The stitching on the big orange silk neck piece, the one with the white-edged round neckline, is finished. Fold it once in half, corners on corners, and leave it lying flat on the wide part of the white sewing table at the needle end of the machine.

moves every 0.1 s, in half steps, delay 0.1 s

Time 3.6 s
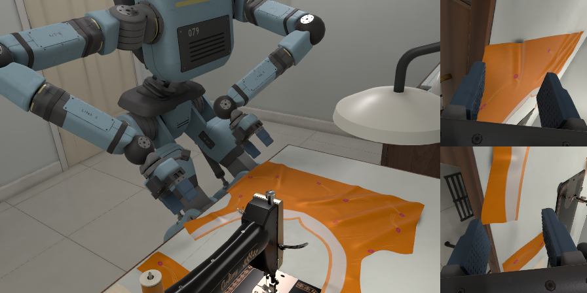C526 R469644459561568460561427469058e361552482 L525645531561567458557426466058e572568597

Re499500503
Re499500503
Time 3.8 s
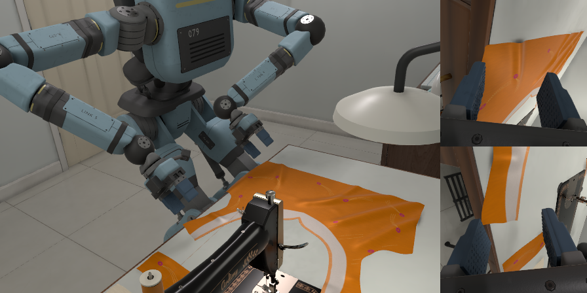C526 R469644459561568460561427469058e361552482 L525645531561567458557426466058e572568597

Re499500503
Re501500502
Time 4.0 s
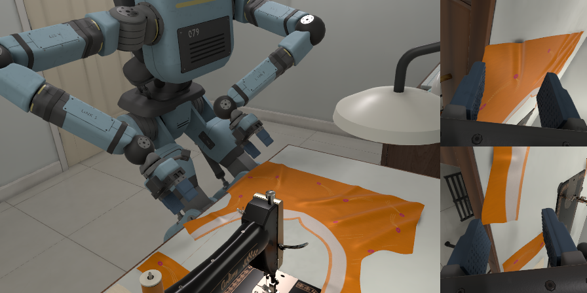C526 R469644459561568460561427469058e361552482 L525645531561567458557426466058e572568597

Re501500502
Re499500503
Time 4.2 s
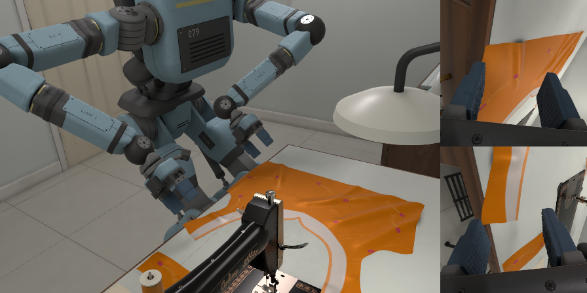C526 R469644459561568460561427469058e361552482 L525645531561567458557426466058e572568597

hold
Re499500503
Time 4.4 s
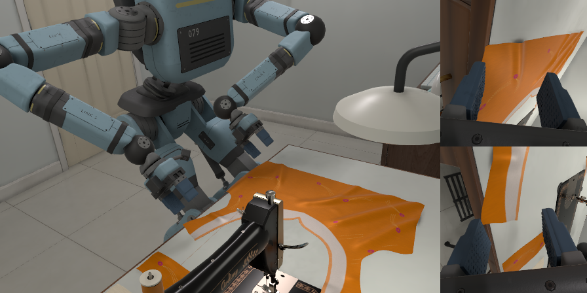C526 R469644459561568460561427469058e361552482 L525645531561567458557426466058e572568597

hold
hold
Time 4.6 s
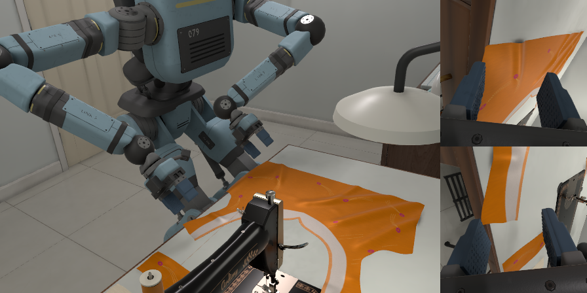C526 R469644459561568460561427469058e361552482 L525645531561567458557426466058e572568597

R500512500504504502500 L502512499502502499500e499514503
R498526501509508506500 L502524499501506497500e499528506
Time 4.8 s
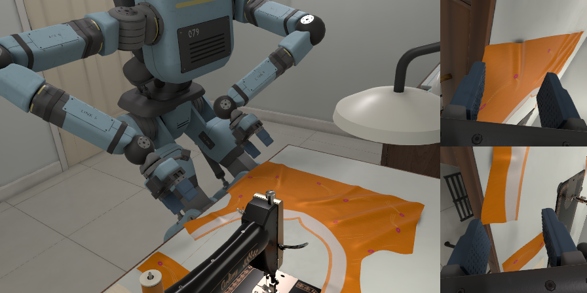C526 R469644459561568460561427469058e361552482 L525645531561567458557426466058e572568597

R499536503512510509500 L503534498500508496500e500544512
R498538501514512510497 L503538498500508496497e501552516
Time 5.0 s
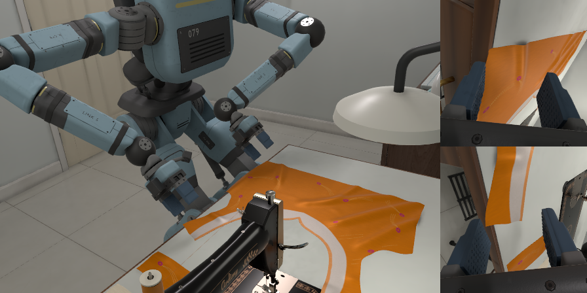C526 R469647459558571460561430465058e362553481 L525648531561566457556425464058e572571597

R498536501512510509500 L503534498501506494500e500546514
R499530503510508508500 L502528499501506497497e496536509
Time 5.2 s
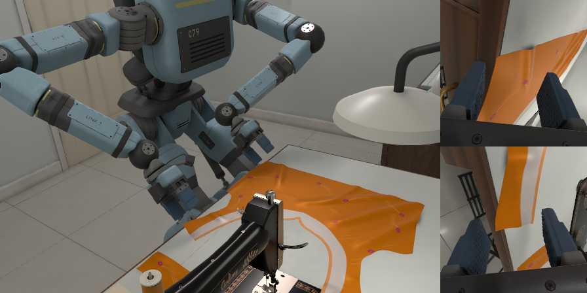C526 R469651459554575462562434458058e365554479 L525652531561565455554424463058e572576599

R500516500506506506500 L499516498e499518506
L500504500e498506501
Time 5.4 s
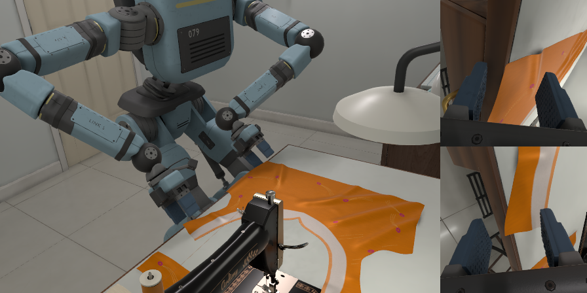C526 R468654459551578463563437454055e367555478 L525655531561565454552424461055e572580600

R500500500 Le500502500
hold
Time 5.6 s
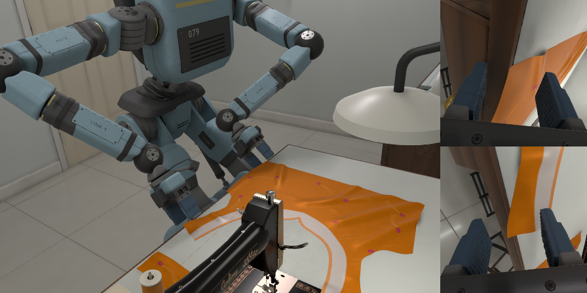C526 R468655459549579463563439452055e368555477 L525656531561565454552424461055e572581601

hold
hold
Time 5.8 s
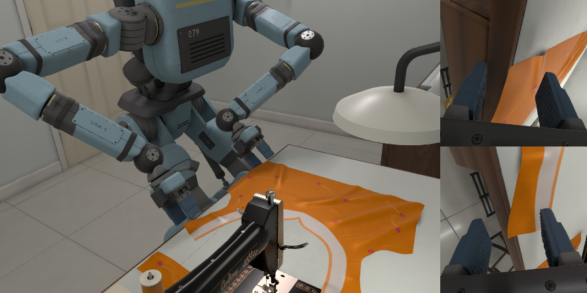C526 R468655459549579463563439452055e368556477 L525656531561565454552424461055e572581601

R502508499 L502510499501500497500e498514504
R503518498 L502520496e495526508
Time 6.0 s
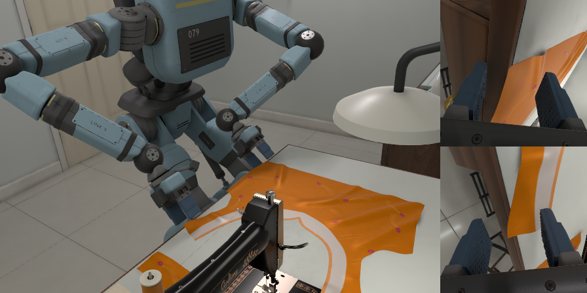C526 R469655459549579463563438453055e368556477 L525656531561564454551423461055e572581601

R503524498 L502524496e496532512
R502524499e510514496 L501522497e496532512
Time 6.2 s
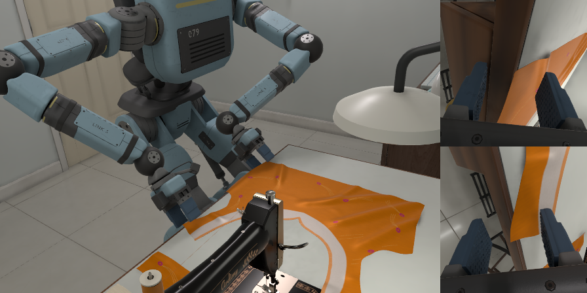C526 R469657459549579463563438453055e369556476 L526659530562564454551423461055e572584601

R499520498e501518502 L500518500
R497514499 L500514500
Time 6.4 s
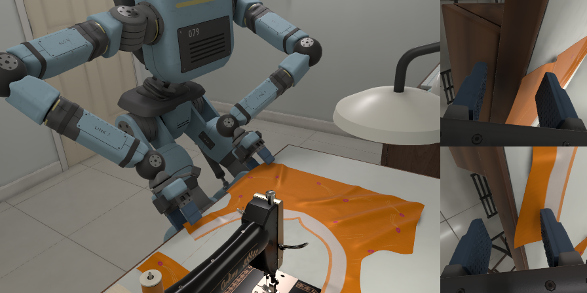C526 R469660459549579463563439452055e370558476 L526661530562564454551423461055e571587603

R502506499 L500510500
R501504502 L500506500
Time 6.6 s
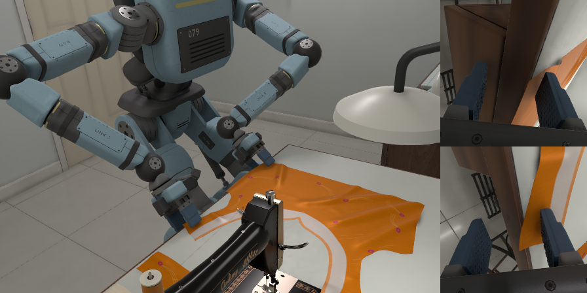C526 R469661459549579463563438453055e370559476 L526662530562564454551423461055e571589603

R500504500
hold
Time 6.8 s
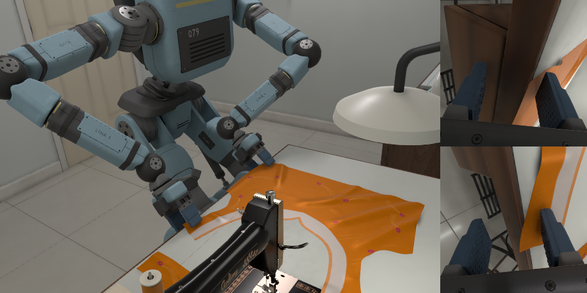C526 R469661459549579463563438453055e371559476 L526662530562564454551423461055e571589603

hold
R500502500500500500500
R500504500
